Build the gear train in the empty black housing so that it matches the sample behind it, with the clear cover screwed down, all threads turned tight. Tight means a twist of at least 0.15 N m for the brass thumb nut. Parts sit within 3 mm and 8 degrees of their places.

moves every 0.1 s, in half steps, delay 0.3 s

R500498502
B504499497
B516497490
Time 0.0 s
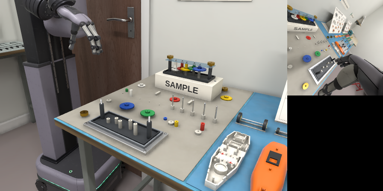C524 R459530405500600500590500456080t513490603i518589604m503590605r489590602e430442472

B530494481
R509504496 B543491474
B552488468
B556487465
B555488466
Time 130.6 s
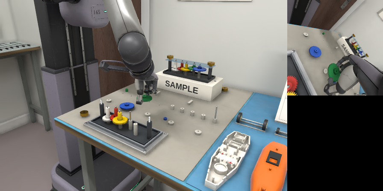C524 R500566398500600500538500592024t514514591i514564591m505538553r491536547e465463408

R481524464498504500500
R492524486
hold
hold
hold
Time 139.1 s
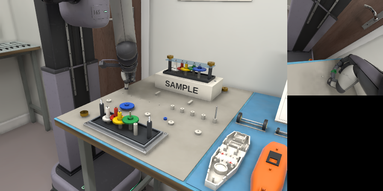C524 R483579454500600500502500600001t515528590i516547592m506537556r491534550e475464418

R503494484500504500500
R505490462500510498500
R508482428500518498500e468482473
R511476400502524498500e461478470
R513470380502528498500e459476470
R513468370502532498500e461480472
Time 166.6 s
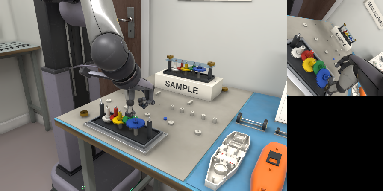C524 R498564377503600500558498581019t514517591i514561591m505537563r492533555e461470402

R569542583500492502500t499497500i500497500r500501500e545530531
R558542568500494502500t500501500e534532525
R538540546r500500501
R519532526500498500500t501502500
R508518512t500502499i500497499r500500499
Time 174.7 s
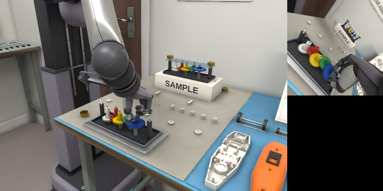C524 R495570373499600498559503581001t514528590i515549591m505536559r492534553e463474402

hold
Rt501500500
Rt500498500i500502500
Rt500497500i500503500
Rt499496500i499505500
Rt500496500i499505500m500500501r500500501
Ri499504500m500500502r500500502
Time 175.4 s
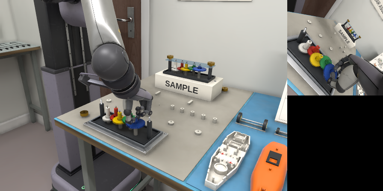C524 R495570373499600498559503581002t515528591i515549591m505536559r492534553e463475402

hold
R501488504m500500502r500500502
R501470506e492474500
R501462506e486466499
R501472506e479474494
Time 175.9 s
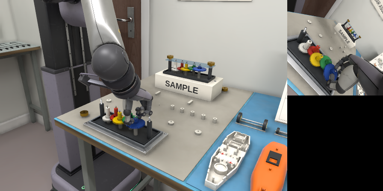C524 R495570373499600498559503581010t514523590i515555591m505536561r492534554e463475402

Rt500501500e476486489
R506478524500504500500i500499500
R516456554498506498500t500502500m500500499r500500499
R525446592496510497500t500501500m500500501r500500501
R532452620496512497500i500499500m500500499r500500499
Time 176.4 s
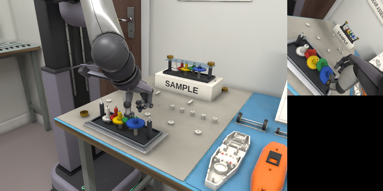C524 R495566374499600498559503581010t515523590i514555591m505536562r492534555e460470401

R533464635496514497500t500501500m500500499r500500499
R534472637496514497500m500500498r500500498
R534476639496514497500m500500501r500500501e497438546
R536476639496514497500i500499500m500501500r500500501e492448539
R538476642497514495500i500500501m500500502
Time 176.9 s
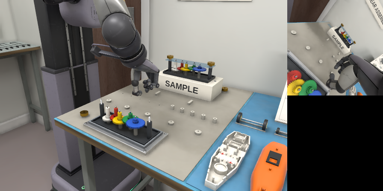C524 R501557392500600496565503576008t515525591i515554591m505536561r492534555e460454409

R538476642497514495500i500499500m500501500
R536476641497514495500t500501499m500500499r500500499
R536478641497514495500t500499500m500500501r500500501e476504477
R533480643496512497500t500501499i500498499m500500501r500500499e457558416
R532478641496512497500m500500499e463600395
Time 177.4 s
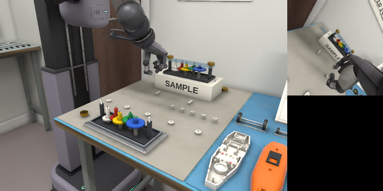C524 R509553420503600492573503569007t515525591i515554592m505536562r492534555e459443417

R535472633497514495500t500501500r500500498e495606420
R540468628495516493500i500499500m500500498
R543468635496516491500
R542472641496516491500m500500502r500500502
R540476642498516491500t500501500m500500501r500500501
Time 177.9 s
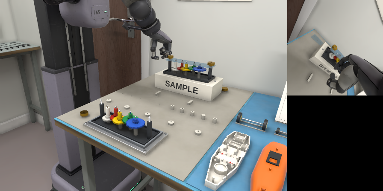C524 R515549450503599490578504562005t515526590i515552591m505537560r492534554e454454405

R538480640497514493500t500500501i500501501m500500502r500500502
R534506629499512494500
R530544610499510496500
R519580579499508496500m500500501
R510602543
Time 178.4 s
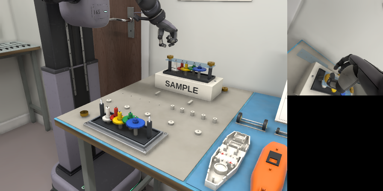C524 R524543478507599486585502552005t515527590i515552591m505536561r492534555e471462414

R503614517
R499616504e518604503
R498606502
R498588502
R498558502
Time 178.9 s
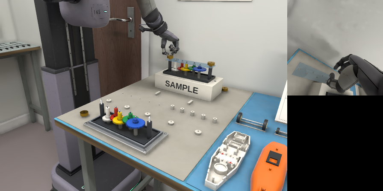C524 R529559493508598484588501548005t515526591i515553592m505536562r492534555e485475428

R498530500
hold
hold
R500500500
hold
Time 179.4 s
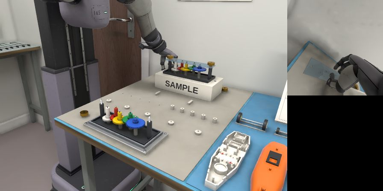C524 R528575494508598484588500548006t515526591i515553592m505536562r492534555e486490429

R500504500
R502516500
R502530500
R502538500
R502536500
R500524500
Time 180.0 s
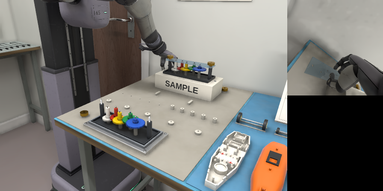C524 R529577493508598484588500548006t515526591i515553592m505536562r492534555e486491429

R497512504
R486506509t500500499
R471504521
R452504536
R441504543
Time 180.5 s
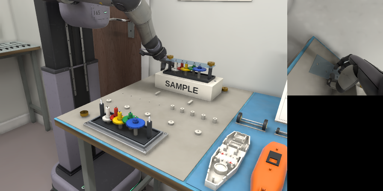C524 R529582493509598484588500548005t515526591i515553591m505536562r492534555e486495430

R441504541
R450504535t500500501
R469504523
Ri499501502
hold
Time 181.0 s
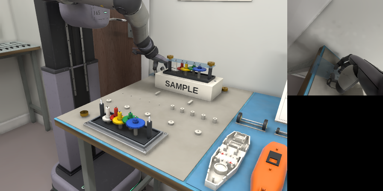C524 R520582500509598485588500548005t515526590i515552591m505536562r492534555e487498432

R496504501
hold
Rt500498500i499502502
R498498500t500489502i498511502
R498490498500498502500t500487502i498513502
R503482494501492504500t499487501i497514501
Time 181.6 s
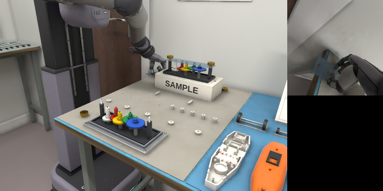C524 R517582502509598485588500548004t514527590i515552591m505536562r492534555e487499433

R506476489505484505500t499495499i498509500
R510472482507476507500t499502499i500499499
R511470476508468510500t500504499i501495499
R514466472510464510500
R514466470512462511500
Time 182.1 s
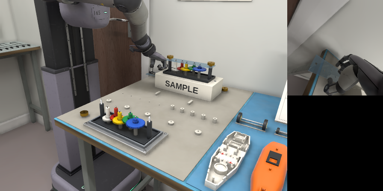C524 R517580501507599486585501553025t514514591i513567593m505536562r492534555e487496431

R516468472512462511500
R513472474513466509500
R512484482511472506500
R506500489507478503500
R503510494506486503500
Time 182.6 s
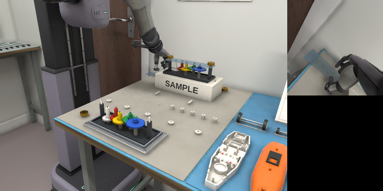C524 R520573496502600495568502573018t514518591i514561592m505536562r492534555e484484425

hold
hold
hold
hold
hold
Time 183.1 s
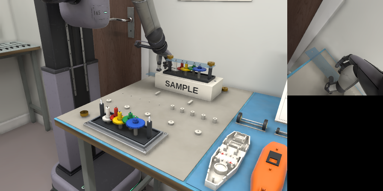C524 R521573494500600500559500581018t514518591i514561592m505536562r492534555e484478426

hold
R500502502
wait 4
Rt500500501i500501502m500500501
Rt501495508i500507509m499501512
Rt500485513i501518513m499510529
Rt501476512i504524510m499536540
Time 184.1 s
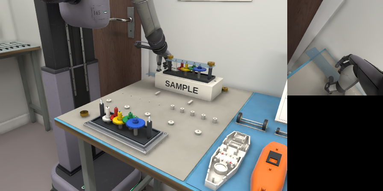C524 R521574494500600500559500581018t514518591i514561592m505536562r492534555e484478426

Rt500478506i505517505m501547531
Rt499486501i504510500m501543515
Rt498493498i503504499m501525502
Rm500511499
Rt499501500i501499500m500501499
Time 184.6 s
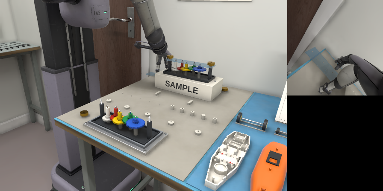C524 R521574494500600500559500581073t514494605i518587605m505572605r492534555e484478426

R502500502t500510501i501490501m500490500
R501502504t500515501i500488501m500488500
R503504507t500514501i500490500m500488500
R504506509t500506500i500492499
R506506509t500505500i500497500m500495500
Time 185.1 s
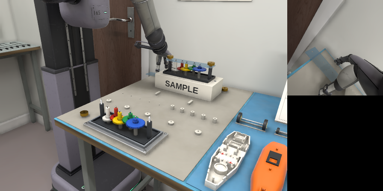C524 R521574494500600500559500581074t513496604i520582606m505583605r492534555e484478427

R506506509i500496500m500496500
R504506509t500504500i500501500m500499500
R504504509t500507500i500497500m500497500r500500498
R504504509t500501500i500500499m500499500r500499500
R504506509t500504500i500497500m500496500r500500499
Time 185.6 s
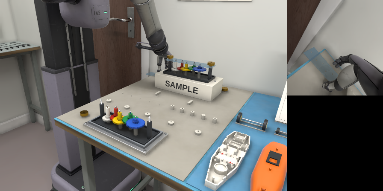C524 R522575495500600500559500581052t513507605i520572606m505572605r492534555e485479428

R504508509t500497500i500499500m501500500r500500501
R504512509
R505516507m500501500
R503520505
R502518502
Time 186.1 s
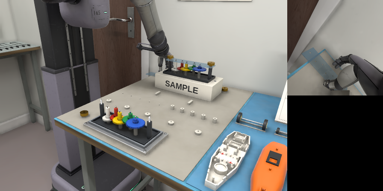C524 R523577497500600500559500581047t513510605i520570605m505570605r492534555e486481430

hold
hold
Ri500499500m500499500
Rt500505500i500495500m500495500
hold
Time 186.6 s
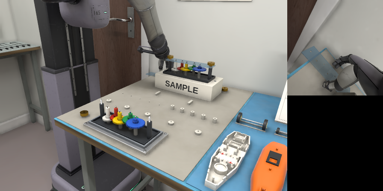C524 R524580498500600500559500581049t513508605i520570605m505570605r492534555e487484431

Ri500495500m500495500
Ri500495500m500495500
Rt500505500i500495500m500495500
Ri500495500m500495500
Ri500495500m500495500
Rt500505500i500495500m500495500
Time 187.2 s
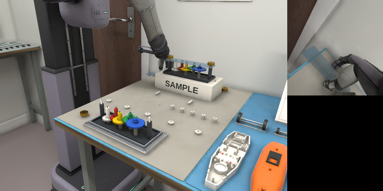C524 R524580498500600500559500581042t513510605i520565605m505565605r492534555e487484431

Rt500505500i500494500m500495500
Rt500501500i500497500m500501500
Rt500505499i500498499m500499499
Rt501509499i500497499m500497499r500500498
R498498500
R500490500t501509499i500496499m500496499r500500497
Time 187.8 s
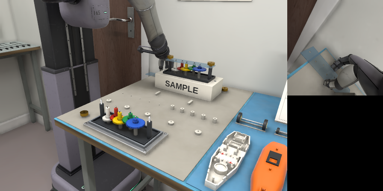C524 R524579498500600500559500581034t512512605i520558606m505559605r492534555e487484431

R500480500i499496499m500496499
R500468502t500507499i499496500m500495499r500500498
R500470502t500508499r500500498
R498480502t500509498i500495499m500494498r500500498
Rt501510498r500500498
Rr500500498
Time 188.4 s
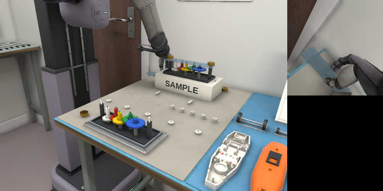C524 R524577498500600500559500581027t513517604i520555605m505557605r492534552e487481431

Rr500501498
hold
R500494500
R500478500r500501499
R500456502
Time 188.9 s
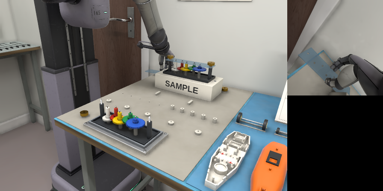C524 R524575498500600500559500581026t512517604i520554605m506557605r492534549e486479431

R500422502
R500392502
R498372500
R495368493498506500500
R488384469498526500500
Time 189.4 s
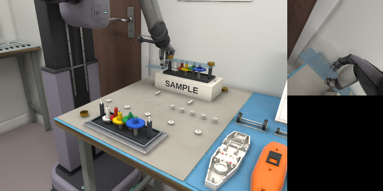C524 R524566498500600500559500581026t512517604i520554605m506557605r492536548e486472432

R477412442500548500500e433432448
R469450417500566500500e441496383
R467484400500576500500e449536366
R466504393500582500500e453554377
R466512393500584500500e452548403
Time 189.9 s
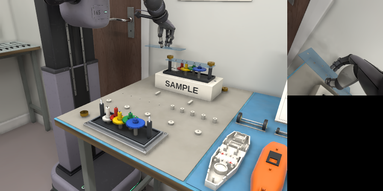C524 R522543492500600499572500570026t512517604i520554605m506557605r492536548e474446436

R465514395498584500500
R465514395498584500500
R464514393498584500500
R464514393498586500500
R464516393498586500500
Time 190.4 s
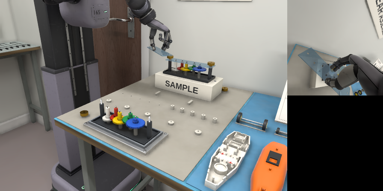C524 R514543470500600500598500518026t512517604i520554605m506557605r492536548e464454413

R464516393498586500500
R464516393498584500500
R466516393500584500500
R466516393500584500500
R466516393498586500500
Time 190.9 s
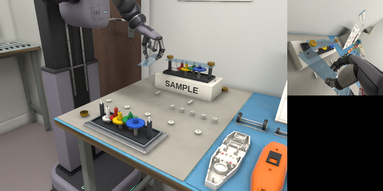C524 R507546447501600500590499457026t512517604i520554605m506557605r492536548e456459404

R464514393498586500500
R463514395498586500500
R464514393500584500500e464524477
R465514395500584500500e466526477
R464514393500584500500
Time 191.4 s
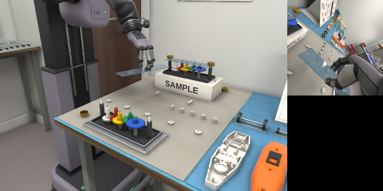C524 R500549424501600499549499413026t512517604i520554605m506557605r492536548e448462398

R463514395498584498500
R463514395498584498500
R465514397498584498500
R467512400500580500500e478526488
R471514411500574500500
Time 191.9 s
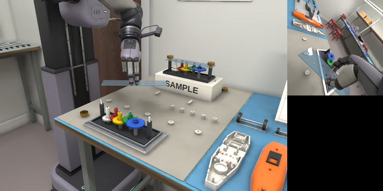C524 R492553401502600499490500401026t512517604i520554605m506557605r492536548e441467394

R479520433500556500500
R486524458500536500500
R492520480
R497510493498506500500
hold
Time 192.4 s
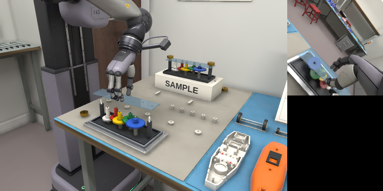C524 R486557383502600499441500419026t512517604i520554605m506557605r492536548e437472391

hold
hold
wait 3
R502496502
hold
hold
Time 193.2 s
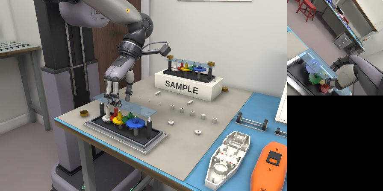C524 R485559381502600498438500422026t512517604i520554605m506557605r492536548e438473391

hold
R501502504
R501508504
R501510504500502500500
R502510502
R500510502
R500508502
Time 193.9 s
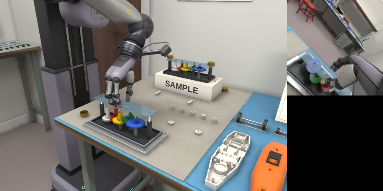C524 R486559381502600498438500422026t512517604i520554605m506557605r492536548e438473391

hold
hold
hold
R500502502
R500506502
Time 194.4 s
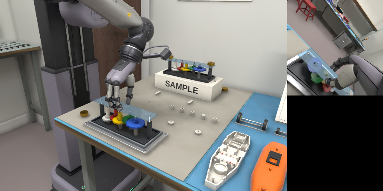C524 R486561381502600498437500422026t512517604i520554605m506557605r492536548e439474391

R500508502
R501510504
R501510504
R499510504
hold
hold
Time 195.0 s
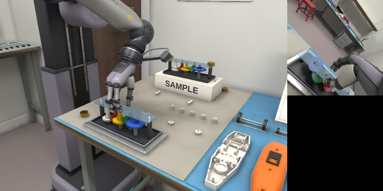C524 R486563381502600498437500422026t512517604i520554605m506557605r492536548e440475391

hold
R500502502
R500494502
R500488502
R502480502
R501472504e486494497
R501470504e484494497
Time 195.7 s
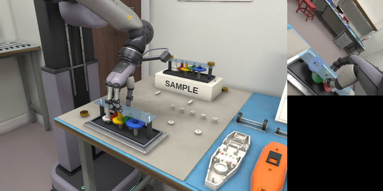C524 R486563381502600498437500422026t512517604i520554605m506557605r492536548e440475391

R500478502e488496498
Re498492502
hold
hold
hold
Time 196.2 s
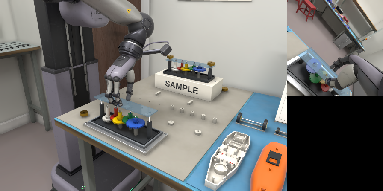C524 R486558381502600498437500422026t512517604i520554605m506557605r492536548e438474391

hold
R500498502500488500500
R502498502500476502500
R501496504500454502500
R501494504500438502500e462492495
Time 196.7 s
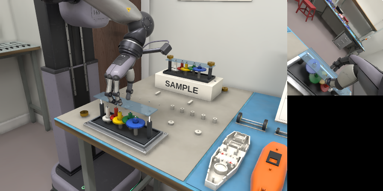C524 R486558381502600498437500422026t512517604i520554605m506557605r492536548e438473391

R501492504500424502500
R501492504500418502500
R501492504500416502500
R501492504500416502500
R501492504500416502500
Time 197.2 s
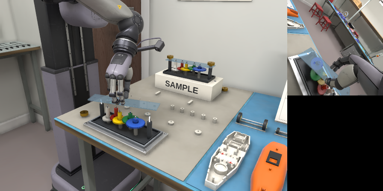C524 R486557381501600499471499404026t512517604i520554605m506557605r492536548e433471391

R501492504500416502500e418508500
R501494504500416502500
R501494504500416500500
R501494504502414500500
R503492505502414500500
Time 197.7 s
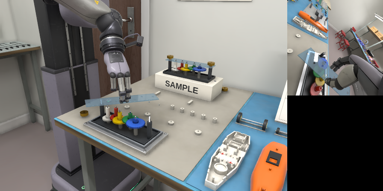C524 R486556382500600499532499405026t512517604i520554605m506557605r492536548e419470390

R503492505502414502500
R503494505500416502500
R503494505500422500500
R501494504502426500500
R501496504502436500500
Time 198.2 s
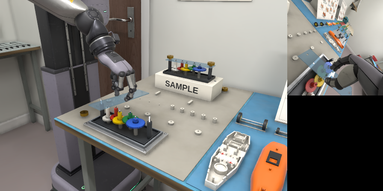C524 R486555382499600500581501442024t513518604i520551604m506558605r492536548e404471392

R503492496500452498500e676362557
R505490493498464498500e667396561
R505488495498470498500e627440549
R504492503500470500500
R499496504502468500500
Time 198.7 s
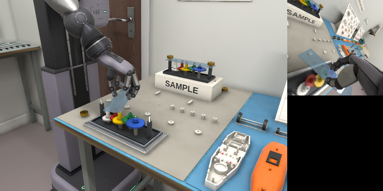C524 R486555383498600501599502485023t513518604i520551604m506558605r492536548e419453397

R501496504502454500500
R501494504502438500500
R503494507502424500500
R501494506504418503500e549526501
R499502506504418503500
